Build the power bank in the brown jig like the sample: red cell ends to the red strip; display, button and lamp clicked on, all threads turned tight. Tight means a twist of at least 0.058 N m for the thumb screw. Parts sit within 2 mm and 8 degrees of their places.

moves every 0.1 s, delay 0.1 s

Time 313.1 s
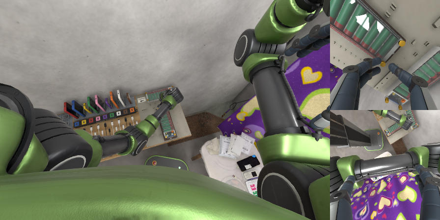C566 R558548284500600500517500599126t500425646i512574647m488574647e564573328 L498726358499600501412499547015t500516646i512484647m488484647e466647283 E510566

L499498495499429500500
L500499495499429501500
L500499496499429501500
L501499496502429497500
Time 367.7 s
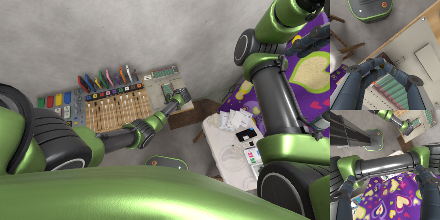C566 R558548283500600500517500599126t500425646i512574647m488574647e564573328 L507728356498600500415498552000t500507644i512489646m488498644e470646283 E510566

L501499499501522499500
L501499499501521499500
L501500499501521499500
L501500499501521499500
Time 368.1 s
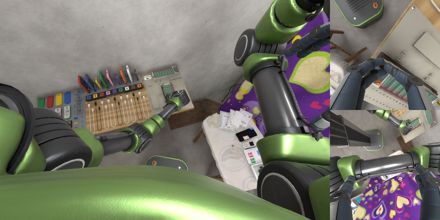C566 R558548283500600500517500599126t500425646i512574647m488574647e564573328 L507728357498600501432498574000t500507644i512490646m488498643e467648280 E510566

L501500499501522499500
L501500500500524499500
L502500500500535499500
L503500500500548499500
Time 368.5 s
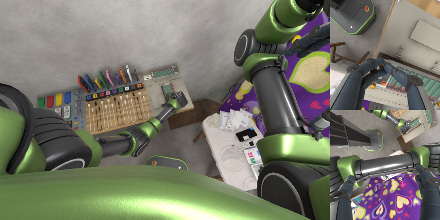C566 R558548283500600500517500599126t500425646i512574647m488574647e564573328 L507728357498600501454498589000t500507644i512490646m488498643e463650276 E510566

L503500499500556499500
L503500499501555498500
L502500499501542498500
L499499499500489500500
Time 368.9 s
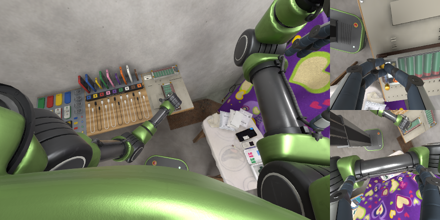C566 R558548283500600500517500599126t500425646i512574647m488574647e564573328 L508728357499600501513499599000t500507644i512490646m488499643e457652271 E510566

hold
hold
hold
hold
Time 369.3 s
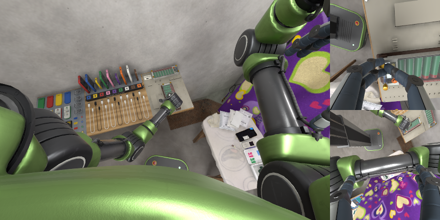C566 R558548283500600500517500599126t500425646i512574647m488574647e564573328 L508728357498600500491500600000t500507644i512491646m488498643e459651272 E510566

Lt500494498m500499501
Lt500498499i500502499m500496502
Lt500506501i500496500m500489503
Lt500512501i500492500m500484503
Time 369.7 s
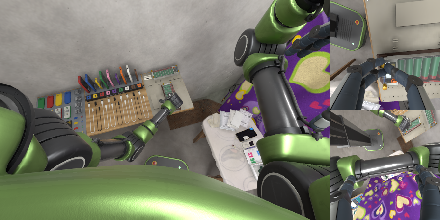C566 R558548283500600500517500599126t500425646i512574647m488574647e564573328 L508728357499600500491500600000t500508644i512489646m488498643e459651273 E510566

Lt500512502i500492501m500483504
Lt500507501i500493501m500482504
Li500495501m500483504
Li500499500m500493501
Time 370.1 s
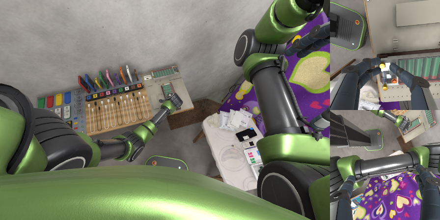C566 R558548283500600500517500599126t500425646i512574647m488574647e564573329 L508728357499600500491500600021t500519646i512481647m488480647e459651273 E510566

Lm500501500
Li500501500m500504500
Li500501500
hold
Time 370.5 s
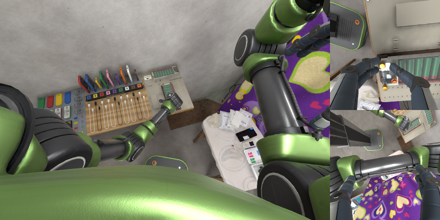C566 R558548284500600500517500599126t500425646i512574647m488574647e564573328 L508728357499600500491500600020t500519646i512481647m488481647e459651273 E510566

hold
hold
L500496499
L500493499
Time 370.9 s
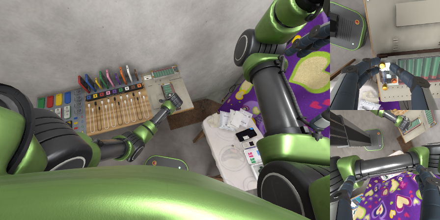C566 R558548283500600500517500599126t500425646i512574647m488574647e564573329 L508728357499600500491500600020t500519646i512482647m488481647e459651273 E510566

L500491499
L499491499
L499493499
hold
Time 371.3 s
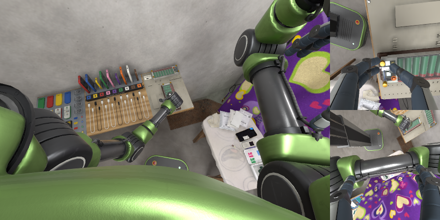C566 R558548283500600500517500599126t500425646i512574647m488574647e564573329 L508725357499600500491499600020t500519646i512482647m488481647e458651272 E510566

hold
hold
hold
Lt500498499i500502499m500502499
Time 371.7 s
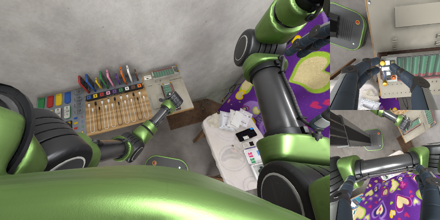C566 R558548283500600500517500599126t500425646i512574647m488574647e564573329 L508725357499600500491500600020t500519646i512482647m488482647e458651272 E510566

L500499500501498500500t500495498i500504499m500505498
L499499500501489500500t500498500i500501500m500502500
L498499500501477500500t500497499i500502499m500503499
L497499499501461500500t500494498i500505498m500505498
